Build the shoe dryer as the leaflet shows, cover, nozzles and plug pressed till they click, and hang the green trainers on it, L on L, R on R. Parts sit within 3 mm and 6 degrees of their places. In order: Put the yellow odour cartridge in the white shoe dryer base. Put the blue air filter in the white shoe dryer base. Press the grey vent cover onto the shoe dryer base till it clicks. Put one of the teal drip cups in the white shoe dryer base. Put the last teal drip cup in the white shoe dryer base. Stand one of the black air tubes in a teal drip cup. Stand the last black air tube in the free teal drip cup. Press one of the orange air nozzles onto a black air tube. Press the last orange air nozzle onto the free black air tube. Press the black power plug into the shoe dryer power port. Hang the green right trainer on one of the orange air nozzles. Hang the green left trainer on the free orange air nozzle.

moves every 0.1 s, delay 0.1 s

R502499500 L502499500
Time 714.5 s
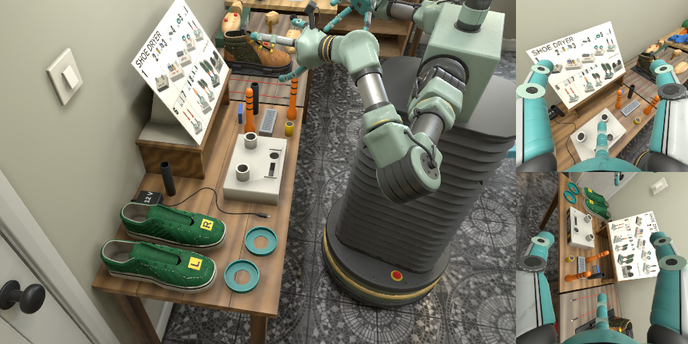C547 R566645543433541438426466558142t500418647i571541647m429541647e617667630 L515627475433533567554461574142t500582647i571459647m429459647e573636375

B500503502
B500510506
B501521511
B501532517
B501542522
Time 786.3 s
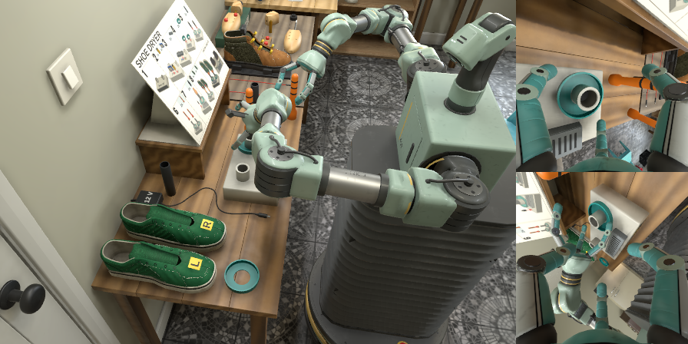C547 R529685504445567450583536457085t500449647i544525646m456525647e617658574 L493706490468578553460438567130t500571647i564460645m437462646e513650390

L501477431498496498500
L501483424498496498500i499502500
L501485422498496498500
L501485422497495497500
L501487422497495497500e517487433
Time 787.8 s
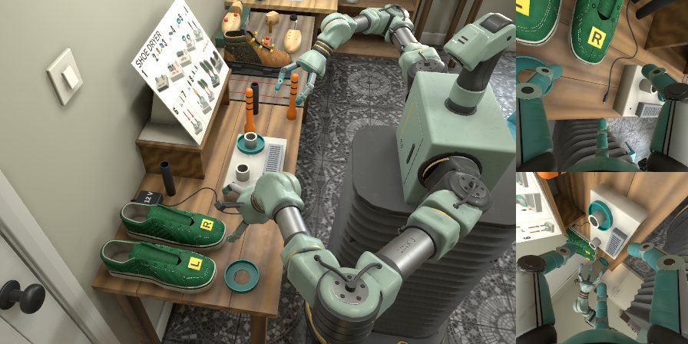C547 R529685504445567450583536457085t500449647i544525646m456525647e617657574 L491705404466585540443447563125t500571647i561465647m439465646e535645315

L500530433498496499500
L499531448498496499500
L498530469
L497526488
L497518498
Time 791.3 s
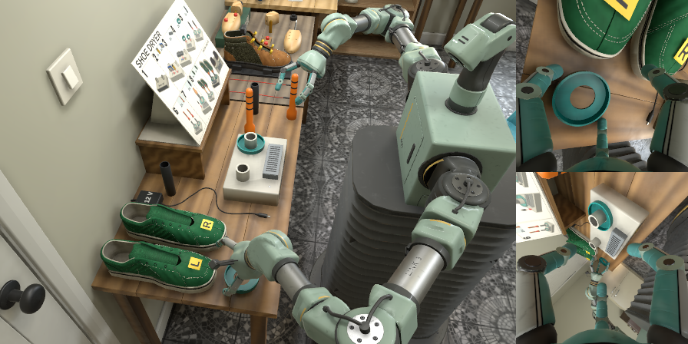C547 R529685504445567450583536457081t500452647i542524646m457524647e617657574 L488731381465587535439451562121t500569647i559466646m441466646e545658304

Rt500512500i489495500m510494500 L501500499t500491499i495502500m505503500
Rt500504499i495498499m505497499 Lt500497500i499500500m501501500
Rt500512497i485492496m515491496 L501498500t500502501i491505501m510505501
Rt500502500i499499500m502499500 L501493500t500492501i478512499m523513499e498494501
Rt500510498i490494498m511494497 L501485500t500480499i465519494m535519494
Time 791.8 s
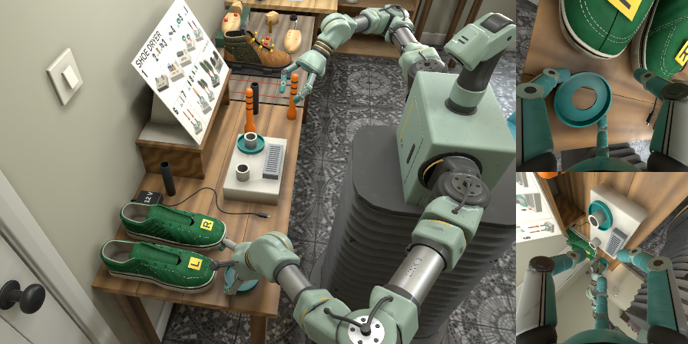C547 R529685504445567450583536457045t500469645i526515644m473515645e617657574 L488732381464586536439450561102t500560647i551472647m449472647e546658304

Rt500496501i505502502m496503502 L500468504t500480499
L500454510500499500500t500510500i500496500m499495500
L499449529500498500500t500514500i499489500m499490500
Rt500498501 L499452547500497500500i499487500m499489500
L499458562499497499500t500503499m502493500e458474542
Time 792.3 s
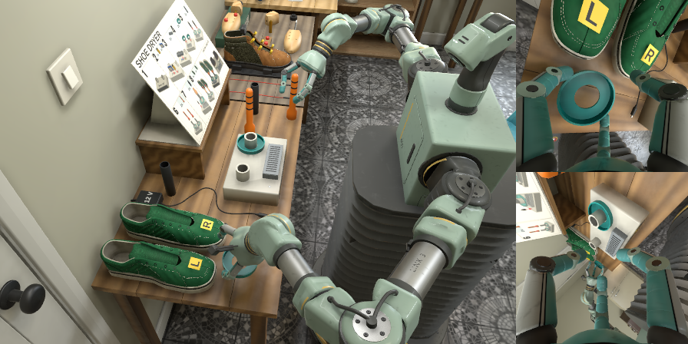C547 R529685504445567450583536457051t500466646i529516646m471517647e617657574 L487717386464586535438449560098t500556647i551473647m448474646e545652305

L498460568499496500500i497495500m504494500e455472551
L498462571500496500500i497498500e456471557
L499465571500495500500m505498500
L499472573500496500500i496502500m505501500
L499480574500496500500m505502500
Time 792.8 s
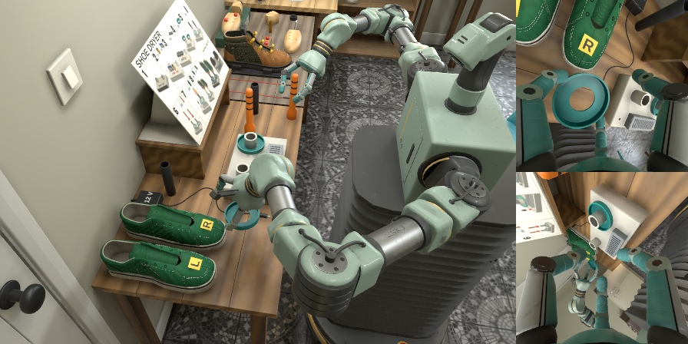C547 R528685504445567450583536457052t500466647i530517646m471517647e617657574 L487704411463587533435450557104t500557647i552467646m448467646e528641324

L498489577500496500500i495503500m505503500
L498495578501495500500i494503500m505504500
L498498578501495500500i494504500m506504500e477497581
L499500573501496501500i493504500e484498576
L499506555m507503501
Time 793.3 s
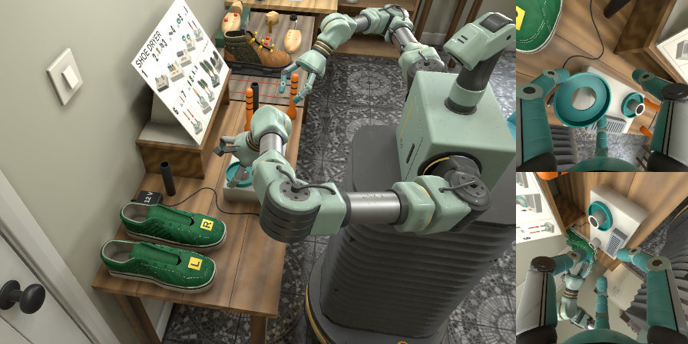C547 R529685504445567450583536457052t500466647i530517646m471517647e617657574 L486699445461587530431451552101t500557647i551470646m449470646e516637355

L500512534500499501500m507503501
L500513514i492502501
L501509504m508503501
L501505500
Li491502500m509502500
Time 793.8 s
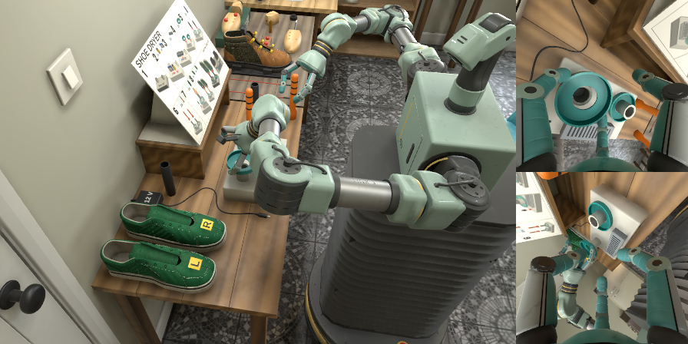C547 R529685504445567450583536457052t500466647i530517646m471517647e617658574 L486703457460587529430450551100t500557647i551472646m449472647e514639370

L501500499
hold
Lm509501500
Li490502500m510501500
L501499499
hold
Li489502500m511501500
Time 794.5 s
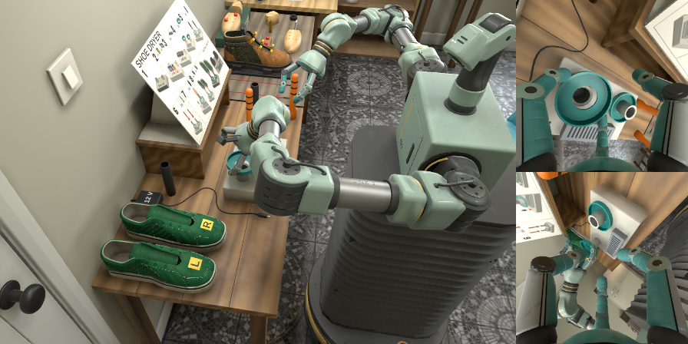C547 R529685504445567450583536457052t500466647i530517646m471517647e617658574 L486704457460587529430450551099t500557647i551472646m449472647e513639370

hold
R501498498
Li488502500m512501500
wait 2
L502501498500499499500i487501500
L502503497500499498500m512502499
L502506497m513502499
L501507497500500499500i486502500
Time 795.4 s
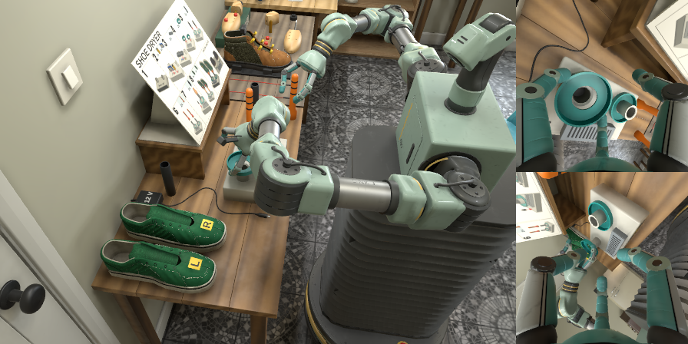C547 R529685504445567450583536457052t500466647i530517646m471517647e617658574 L486704457460587529430451551100t500557647i551471646m449471647e513640371

L501508498
L501507498m514502500
L501505499
Li485502500
hold
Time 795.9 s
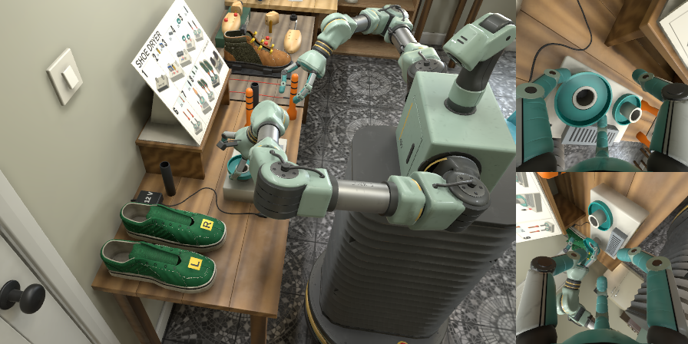C547 R529685504445567450583536457052t500466647i530517646m471517647e617658574 L486708456461587529429452551100t500557647i551471646m449471646e513642370

Lm515502500
hold
Li484502500
hold
Lm516502500
L501498498
Li484503500
Lm517503500
Li483503499
hold
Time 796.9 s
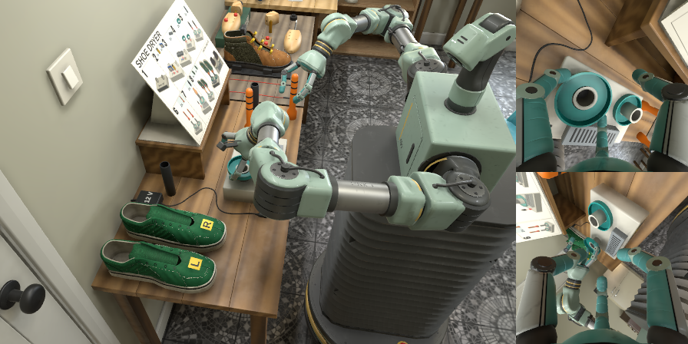C547 R529685504445567450583536457052t500466647i530517646m471517647e617658574 L486708456461587529429452551099t500557647i550471647m449471646e513642370

hold
L501501499m518503500
L501505499i483503499
L501512499m519504500
L501517499i482503499
L501519499m519504499
L502517499
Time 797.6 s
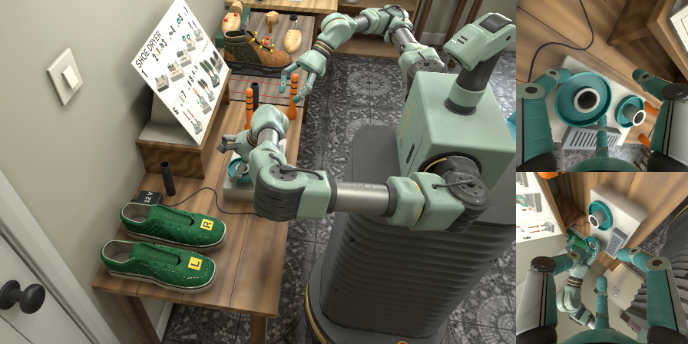C547 R529685504445567450583536457052t500466647i530517646m471517647e617658574 L486711456461587529429452551099t500557647i550471647m449471647e513644370

L502512499
L502508499m520504499
hold
Li481503499
hold
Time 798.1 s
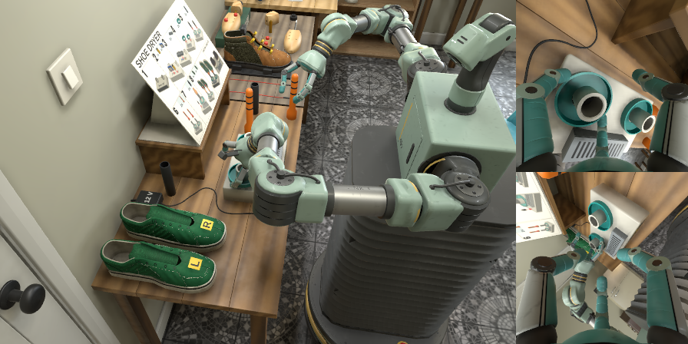C547 R529685504445567450583536457052t500466647i530517646m471517647e617658574 L486717456461587529429451551099t500557647i550472647m450471647e512648371

Lm520504498
Lm521504498
Li480502499
R498498504500503499500 Lt500509500i489497501m512499501
R494498514501508496500 Lt500513500i494494502m507495502
R488498526503516493500 Li496492502m505494502
R482498537504523490500 Lt500506500i497492502m503494502
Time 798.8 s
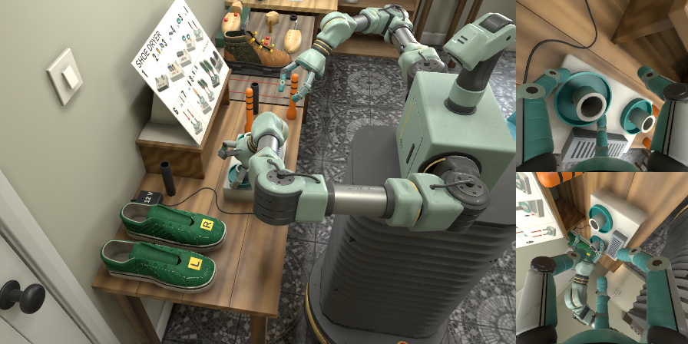C547 R528685506445568453582534454052t500466647i530517646m471517647e617658574 L486716456461587529429451551108t500567647i551470648m449469648e512648371

R479498544504528489500 L501502498i499492501m501495501
R477497548504530490500 Li501492500m499495500
R476497550504532491500e481496499 Li502492499m497495499
R476497550504532493500 Li504492499m496494499
R476500549504533494500 Li506492498m495494499
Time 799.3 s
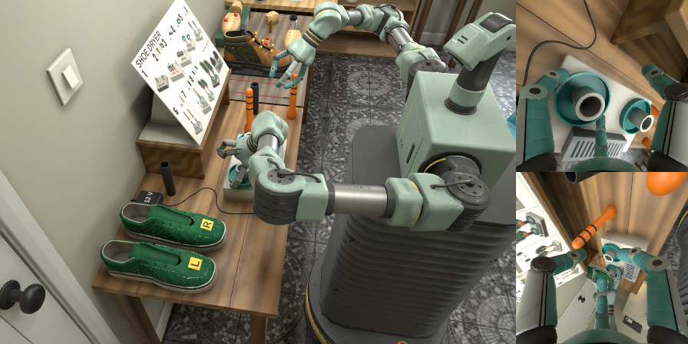C547 R520685524442578475565527429052t500466647i530517646m471517647e612657573 L486716456461587529429451551113t500571647i552468649m448467649e512647371

R478504547505533496500 Li508492498m494495499
R479513543504532498500 Li509492497m493495498
R481523537504530500500 Li509492497m492495497
R484531527503523501500 L502503498i509493497m492496497
R487531516503515501500 L502500498i503502500m493495498
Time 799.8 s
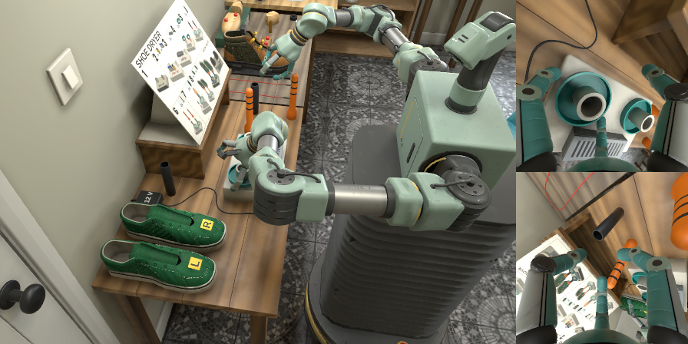C547 R510690545443581508526528407052t500466647i530517646m471517647e605657572 L486716456461588529429452551124t500571647i561460646m443466647e512647371

R491525508 L504493498i499505501m493495498
R496516502 L505484497i498505501m495495499
R499508500 L506470494501500500500m498498500
R500502499 L506458491504500497500m502502501
L503455487510499492500m503504501
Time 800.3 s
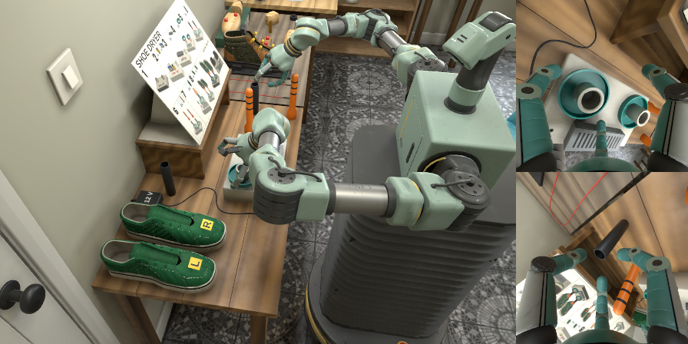C547 R507698549443581515517530406052t500466647i530517646m471517647e603661572 L487711455462588529429452551129t500571647i561464647m435461646e512645370

L497461485517499486500m503504501
L492469483523498482500
L488475481526498479500
L488477482526498479500
L489480484523498481500
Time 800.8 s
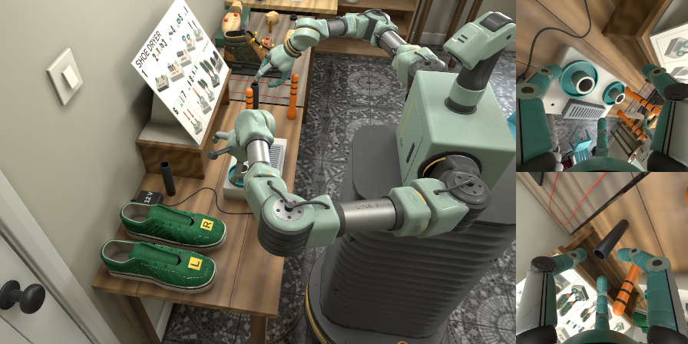C547 R507699549443581515517530406052t500466647i530517646m471517647e602661572 L486697450480584551418457538126t500571647i561464647m439465647e515647354

L492484489517499486500
L496491493510499492500
L499495497505500497500
hold
hold
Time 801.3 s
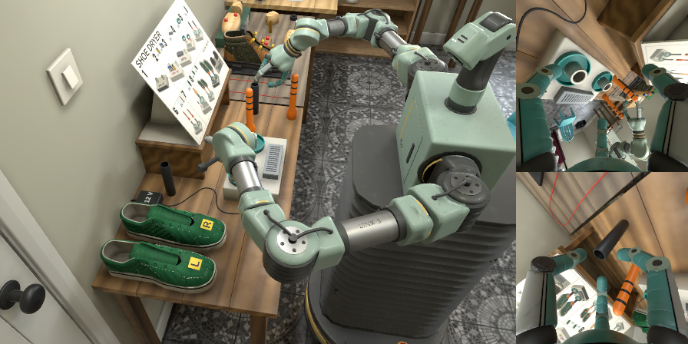C547 R507699549443581515517530406052t500466647i530517646m471517647e603661572 L483692447492575565411465529126t500571647i561464647m439465647e517655344

hold
R499502499
R497506500
R494513501499500500500
R492518501
R491523501
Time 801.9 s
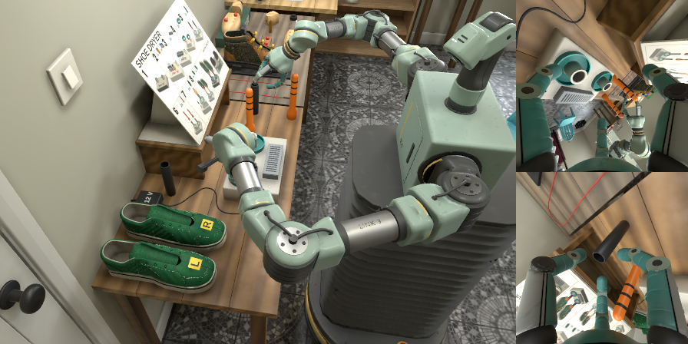C547 R505701550443581515517529406052t500466647i530517646m471517647e602662572 L483692447492575566411465529126t500571647i561464647m439465647e517655344

R491525501
R492526501
R493524501
R495519501
R496513500e493502498
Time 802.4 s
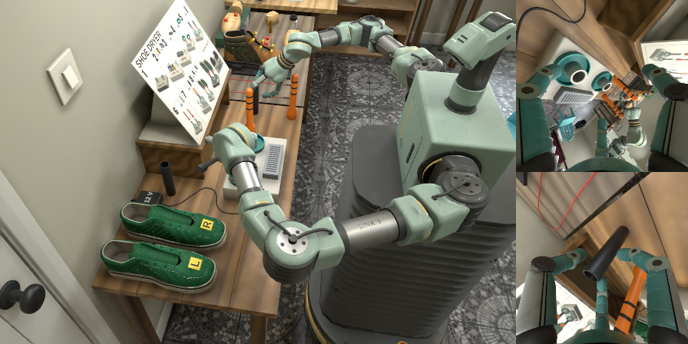C547 R502712550443581514517529406052t500466647i530517646m471517647e600666571 L483692447492575566411465529126t500571647i561464647m439465647e517655344

R498508500e496502499
R499504500e496501499
R500502499
R500501499
hold
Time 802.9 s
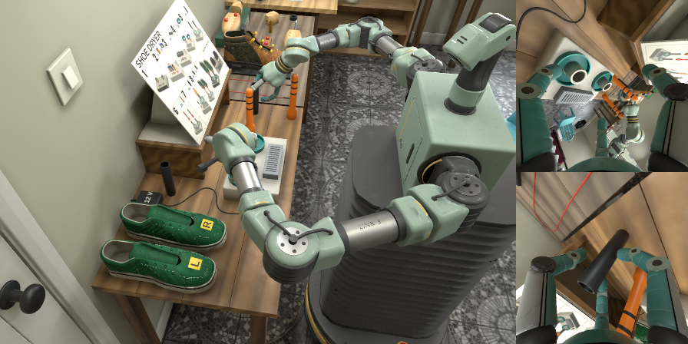C547 R501716551443581514517529406052t500466647i530517646m471517647e599667571 L483692447492575566411465529126t500571647i561464647m439465647e517655344

hold
hold
Rt500505500i497499500m504498500 Lt500497500i496502500m504502500
R502498499t500512500i490495500m510494500 Lt500489500i490506500m510506500
Rt500512500m510494500 Li490506500m510506500
Rt500506500i491495500m506496500 Lt500492500i490506500m510506500
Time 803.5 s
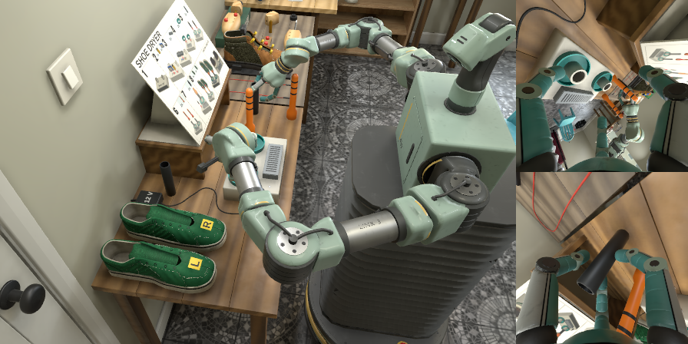C547 R501716551443581514517529406039t500474647i525514646m476514647e599667571 L483692447492575566411465529111t500564647i555468647m445468647e517655344

Rt500504500i496498500m505497500 Lt500495500i490506500m510506500
R501497499t500502499i499500500m502499499 Lt500496500i490506500m511506500
R501492499t500511496i489494495m513493494 Lt500494500i490506500m511506500
R501484498t500518491i479488488m522487487 Lt500492500i490506500m511506500
R502467495501499500500t500518491i479487487m522486486 Lt500491500i490506500m511506500
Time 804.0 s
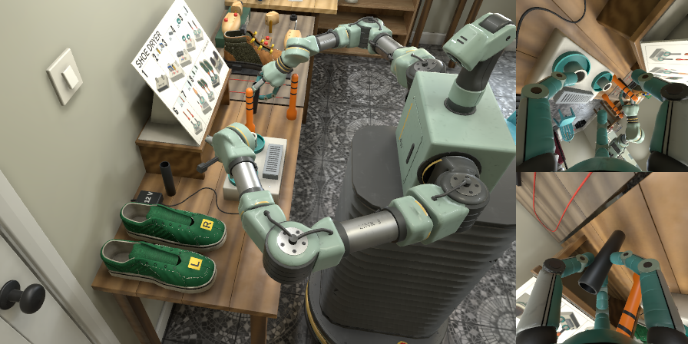C547 R501715551443581514517529406028t500478647i519511646m481512647e599667571 L483692447492575566411465529085t500556647i542476647m459476647e517655344

R504451490501499499500t500516493i484490491m519486489 Lt500492500i490506500m509505500
R510442476501497498500t500514493i485491492m517487490 Lt500489500i496503500m505502500
R516441461500495497500i485492492 Lt500488500i496502500m503501500
R521444450500493496500m516486490 Lt500499500m502501500
R524445446500492495500 Lt500494498i489506497m510506497
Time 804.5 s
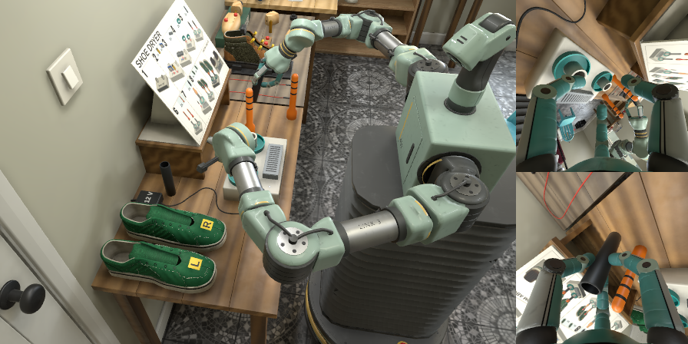C547 R504696543444582513521529407025t500480646i517510645m482512646e597661571 L483692447492575566411465529057t500539647i531482647m470482647e517655344

R524446444500492495500 Lt500496500i499501500m500501500
R523448443500492495500 Lt500493499i494503498m506504498
R514459441500492495500e461472483 Lt500487497i489507496m511507496
R503472439500491495500t500516493m517485490e454476477 Lt500499500i504498501m496498501
R488492436500491495500e446484470
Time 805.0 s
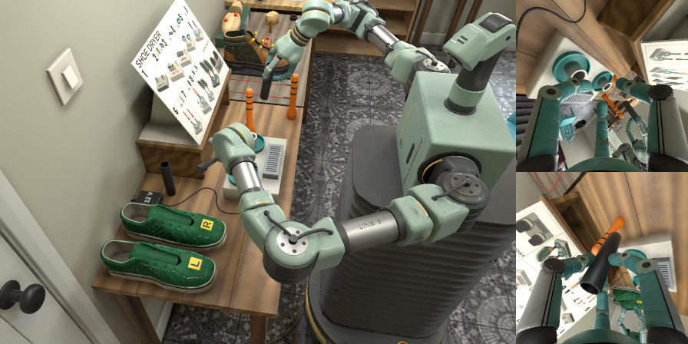C547 R512677520449585507533527410025t500480646i517510645m482512646e586651567 L483692447492575566411465529034t500529645i520488644m480489644e517655344

R476507434499492495500 Lt500506502
R469517433499492495500
R468521436499492496500t500515493m516485490
R476523452
R486523469499496499500
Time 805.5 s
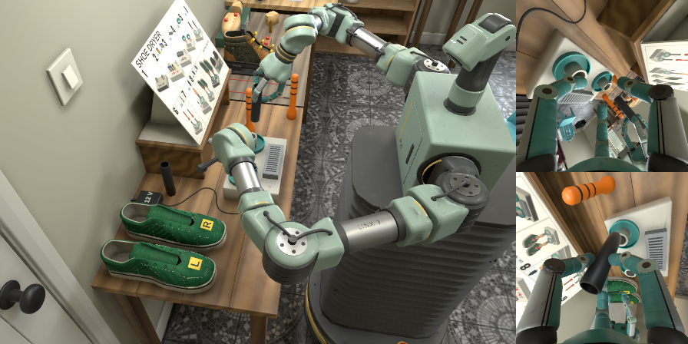C547 R502680496454589501544524414025t500479646i517510645m482511646e563648553 L483692447492575566411465529052t500534646i529483646m471483647e517655344

R495518486i487492493m515485491
R499511495
R500505499
hold
Rt500514493
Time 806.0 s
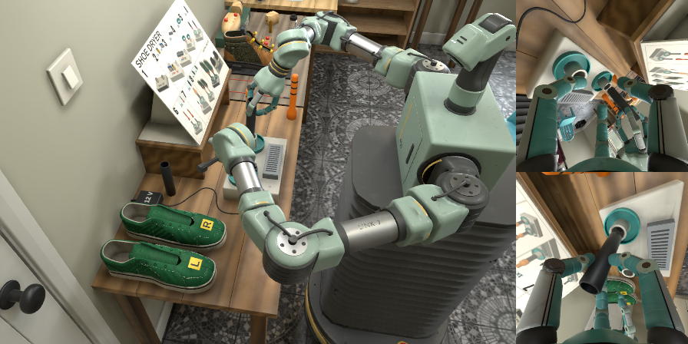C547 R498687489455589499548523415025t500479646i516510645m481511646e557652549 L483692447492575566411465529052t500534646i529483647m470483647e517655344

Ri488492493
hold
Rt500516493m516485490
Ri487491492m517485489
Rt500517492
hold
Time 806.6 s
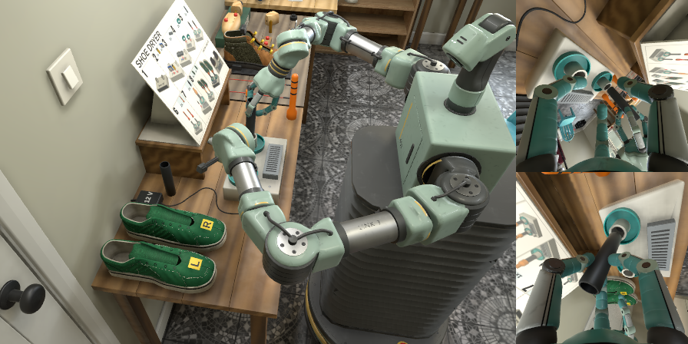C547 R498687489455589499547523415025t500479646i516510645m481510646e557652549 L483692447492575566411465529052t500534646i529483647m470483647e517655344

Ri487491493m517484489
R501499501
hold
hold
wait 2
R500501499502500497500
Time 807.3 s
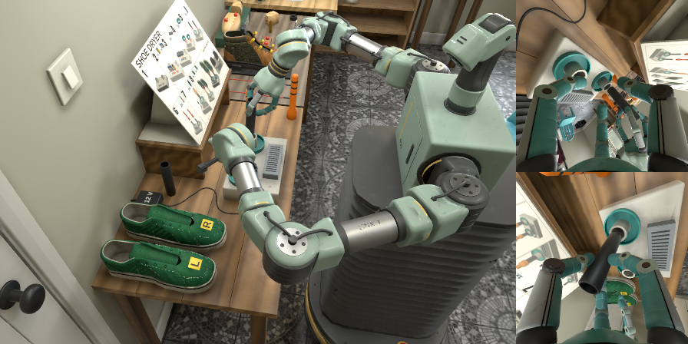C547 R498687489455589499547523415025t500479646i516509645m481510646e557652549 L483692447492575566411465529052t500534646i529483647m470483647e517655344

R498503499503500494500
R498506499503500494500
R498508499502500495500t499516492i488491493
R499509499
R500509499
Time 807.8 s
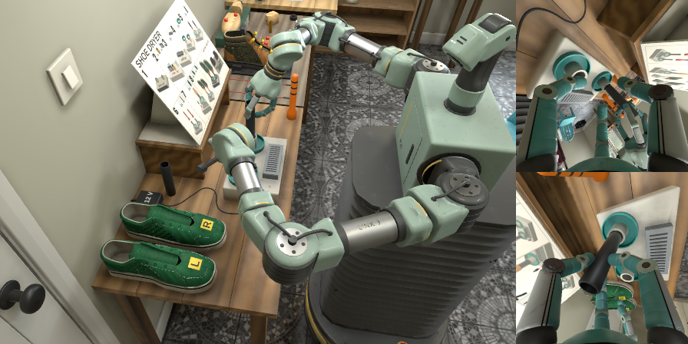C547 R497690489461592501549522416025t500479646i516509645m481510646e555651547 L483692447492575566411465529052t500534646i529483647m470483647e517655344

R501506500t499517492
Rt499518491
hold
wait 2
R501501499t499518492m518483488
R501505500501500500500
